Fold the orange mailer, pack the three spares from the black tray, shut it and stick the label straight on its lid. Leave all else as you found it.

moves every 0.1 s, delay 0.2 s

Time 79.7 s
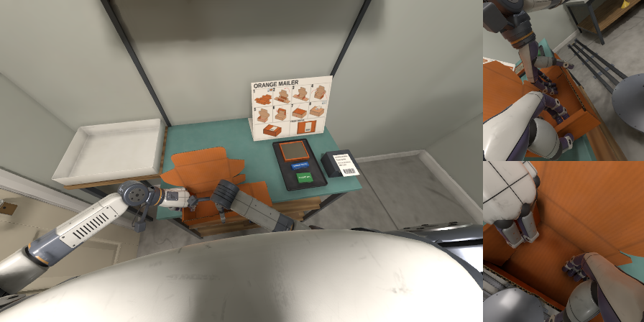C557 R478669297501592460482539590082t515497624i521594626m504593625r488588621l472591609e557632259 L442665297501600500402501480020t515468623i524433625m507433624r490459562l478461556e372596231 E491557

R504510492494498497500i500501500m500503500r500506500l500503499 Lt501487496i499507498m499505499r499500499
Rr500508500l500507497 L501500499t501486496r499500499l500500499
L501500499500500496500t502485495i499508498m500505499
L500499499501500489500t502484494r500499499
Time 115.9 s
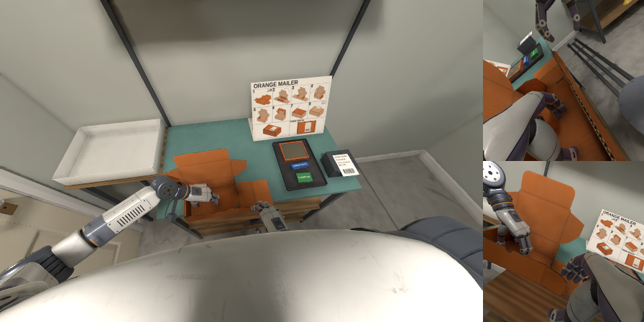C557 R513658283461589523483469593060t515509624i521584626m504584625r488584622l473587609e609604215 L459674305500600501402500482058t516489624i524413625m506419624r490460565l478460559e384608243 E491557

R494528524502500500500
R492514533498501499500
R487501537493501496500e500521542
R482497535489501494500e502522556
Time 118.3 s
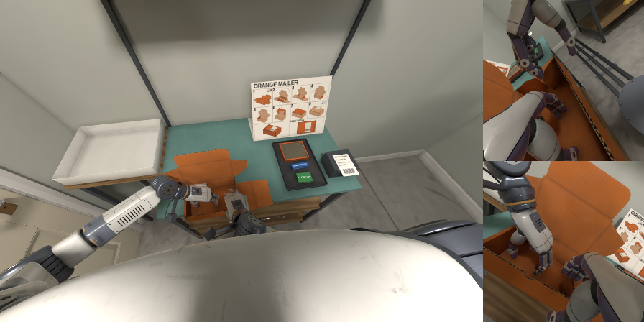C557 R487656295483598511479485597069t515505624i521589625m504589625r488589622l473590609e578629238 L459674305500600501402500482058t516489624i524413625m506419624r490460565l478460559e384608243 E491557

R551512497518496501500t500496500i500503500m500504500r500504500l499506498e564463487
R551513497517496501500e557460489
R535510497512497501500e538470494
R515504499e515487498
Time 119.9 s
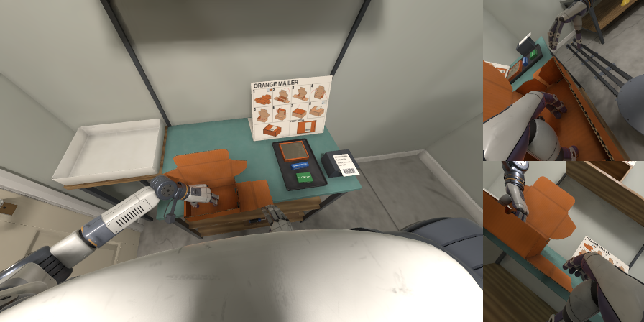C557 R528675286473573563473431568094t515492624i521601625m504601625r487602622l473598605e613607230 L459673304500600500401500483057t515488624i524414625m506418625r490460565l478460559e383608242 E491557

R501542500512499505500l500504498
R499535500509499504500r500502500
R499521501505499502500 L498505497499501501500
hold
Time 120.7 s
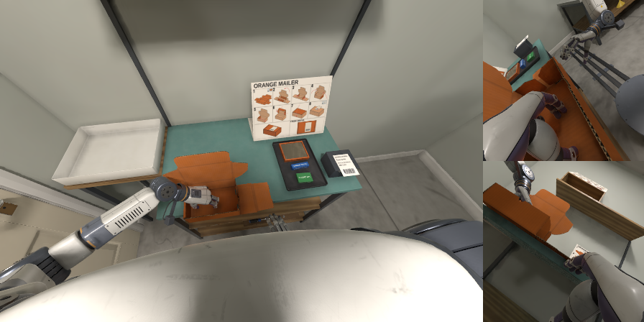C557 R532695284465553577478415548096t515488623i522606624m504606625r487607622l472604602e596621233 L459673303500600501401500486058t515489624i524415625m506417625r490460565l478460559e383607242 E491557

R501500499
hold
hold
hold
R498501507501500500500 L498509497
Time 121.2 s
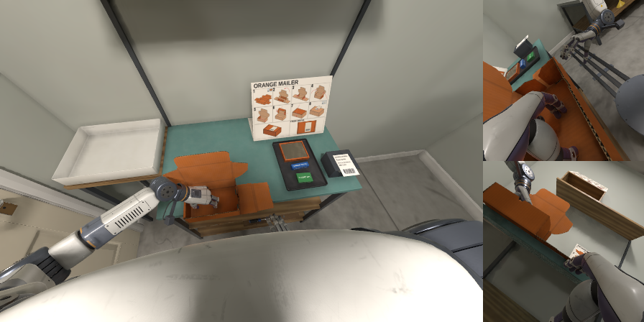C557 R532695284465553577478415548096t515488623i522606624m504606625r487607622l472604602e596621233 L459673303500600501401500486058t515489624i524414625m506417625r490460565l478460559e383607242 E491557

R496502515502501501500 L498512497
R495502520503501501500 L498512497
R495502520503501501500
R495501520503500501500
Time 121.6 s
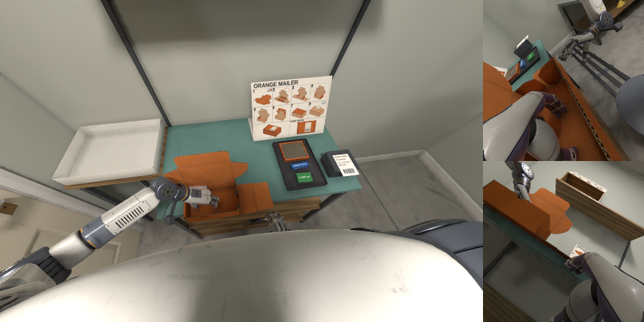C557 R531695288465551579479414547096t515488623i522606624m504606625r487607622l472604602e595622235 L459674303500600501401500486058t515490624i524415625m506418625r490460565l478460559e383608243 E491557

R495501519503500501500
R496501513
R499501505
R500500501
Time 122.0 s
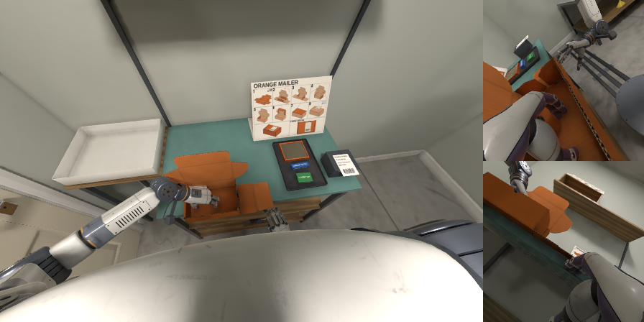C557 R529696296464547581481412543096t515488623i522606624m504606625r487607622l472604602e591624239 L459674303500600501401500486058t515490624i524415625m506418625r490460565l478460559e383608242 E491557

hold
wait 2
Rm501501500r500491501l500498501
Ri501500500r500461496l501480507
Ri502500500m502501500r502437470l505448498
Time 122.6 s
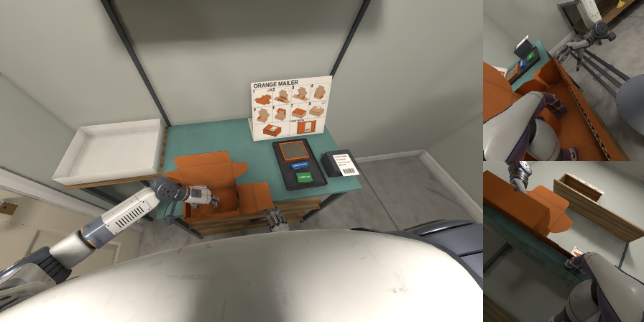C557 R529696296465547581481412543096t515488623i522606624m504606625r487607622l472604602e590624239 L459673303500600501401500486058t515490624i524415625m506418625r490460565l478460559e383608243 E491557

Rm502500500r503447450l507438472
Rr502474454l505459454
Rr501495476l502486462
Rl500500484
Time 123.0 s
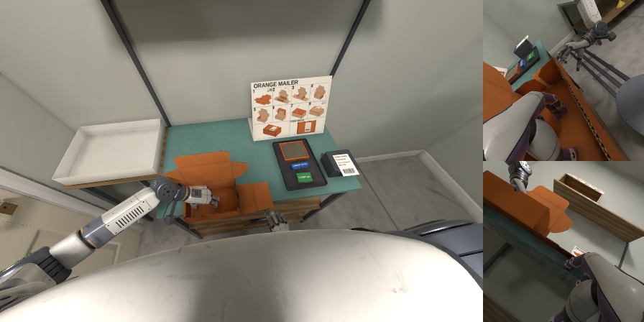C557 R529696296465547581481412543096t515488623i523604625m506606625r489544594l477552600e590624239 L459673303500600501401500486058t515490624i524415625m506418625r490460565l478460559e383608243 E491557

Rr500500498l501500497
R499493501499500500500t501503501i500499500m500498500r500501496l500501496
R499480501497500499500t501508502i500496501m500496500l501501496
R499468501495500498500t500502501i501500500m500499500l500501497
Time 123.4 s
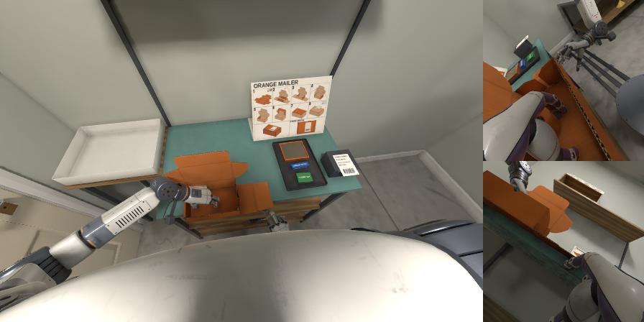C557 R529696296465547581481412543096t515488623i523604625m506606625r490539570l479538563e590624239 L459673303500600501401500486058t515490624i524415625m506418625r490460565l478460559e383608243 E491557

R499464500494500497500t500512503i500496501m500493501r500500497l500500498
R496464500491500498500t500518503i500493501m500490501r500500497l500500497
R492465500486499501500t500526503i499488501m500487500r500500497
R488465500483499502500t500521501i500492500m500491499r500500497l501501497
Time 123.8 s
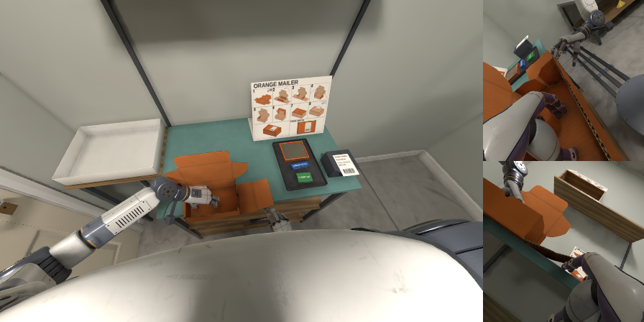C557 R529685296466553578479415548091t515494625i523598627m506602626r490540566l479539559e602617237 L459673303500600501401500486058t515490624i524415625m506418625r490460565l478460559e383608243 E491557

R487466499481499503500t501521498i500492499m500491499r500500497
R486469500481498502500t501506498i500500497m500497499r500500497l501501498
R486472501481496500500t500496499i500503497m500501500r500500497l500500498
R487475503481495498500t499490500i501506498m500505500r500500499
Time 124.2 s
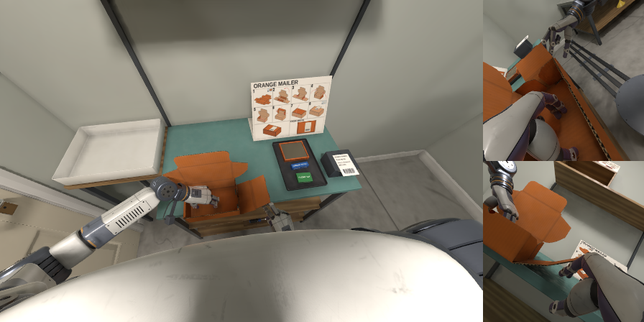C557 R526672294465568564479427566047t515522627i523582629m506586626r490540562l479540555e613608236 L459673303500600501401500486058t515490624i524415625m506418625r490460565l478460559e383608243 E491557

R487477505481494497500t499485499i501507499m500507500r500500502l501500502
R486479504482494497500t500487499i501505499m500502500r500500504l500499502
R486479504482494497500t500483498i501510499m500506500l500499505
R486480504483493495500t500491499i501505499m500503500r500500502l500499504
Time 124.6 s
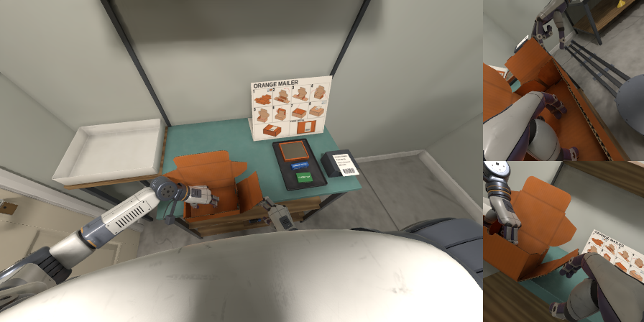C557 R520662294463583542474447581055t515516626i523585626m506588625r490540560l479540554e619601238 L459673303500600501401500485058t515490624i523415625m506418625r490460565l478460559e383608243 E491557

R486484506485491492500t500493499i501507499m500504500r500500502
R486487507487488490500r500500502
R486488508488487490500m500501500
R487488508488487489500i500502500
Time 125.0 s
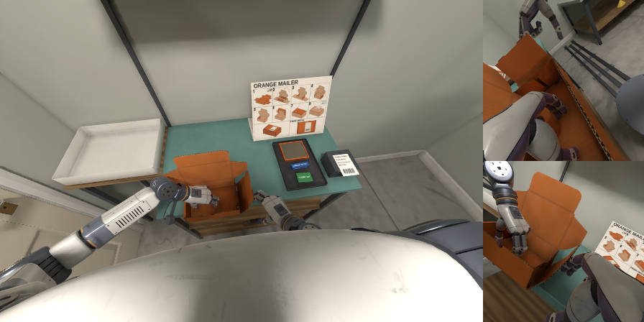C557 R515655294466592519463468587076t515502624i524592625m506593625r490540564l479539559e621600248 L459673303500600501401500485058t515490624i523415625m506418625r490460565l478460559e383608243 E491557

R486488508488488489500
R487490507490486489500t500501500i500500501m500499500
R489493508494484491500i500499500
R492495509497483491500t500504500i500498500
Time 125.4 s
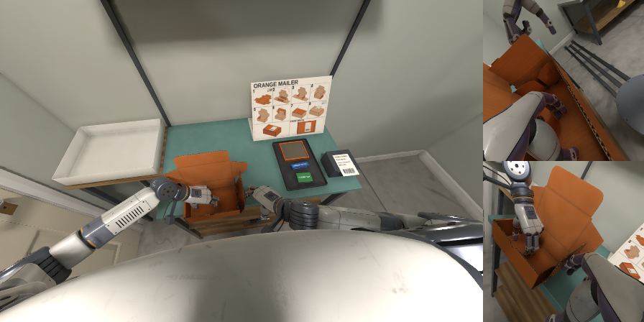C557 R511650296479598499445489583079t515500624i524595625m506594625r490540565l479539559e617600265 L459673303500600501401500485058t515490624i523415625m506418625r490460565l478460559e383608242 E491557

R493496509499482492500t500509501i500495500m500496500r500501499l500500499
R492496509500482492500t500515501i500493501m500493500r500500497l501500497
R491496509500482492500t500515500i500492500m500492499
R491496509500482491500t500496500i501501500m500499500r500500502l500500501
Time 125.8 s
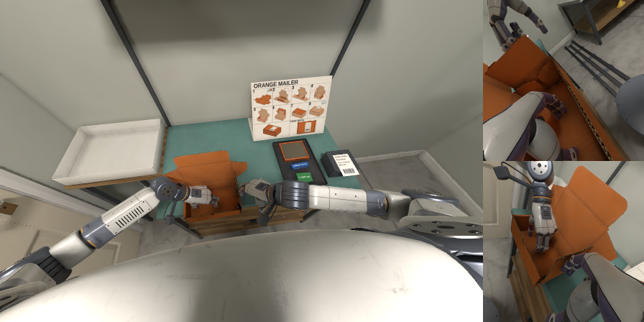C557 R508647299493599490427501568073t515504624i523591625m506592625r490540565l479539559e612599279 L459673303500600501401500485058t515490624i523415625m506418625r490460565l478460559e383608242 E491557

R492496509499482491500t500490499i501504499m500503500r500500502
R492497509500482494500t500491499m500503500
R491499509501482498500r500500501l500500501
R490500508502481500500t500501500i501500500m500498500
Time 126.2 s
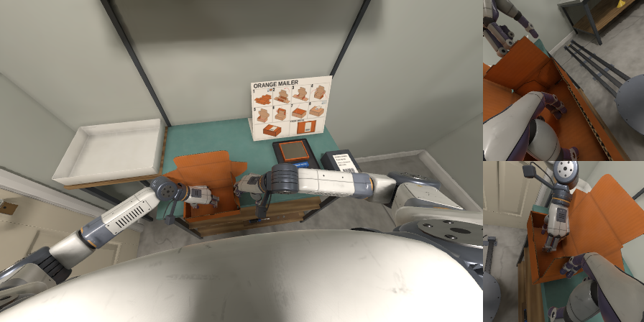C557 R505646302507599491413511547064t515509625i523587626m506588625r490540565l479539559e606598290 L459673303500600501401500485058t515490624i523415625m506418625r490460565l478460559e383608242 E491557

R490501507502481501500
R490501507502481502500t500502500i500499500m500498500
R490501507501481502500m500499500
R490503507501482503500t500504500i500498500m500499500
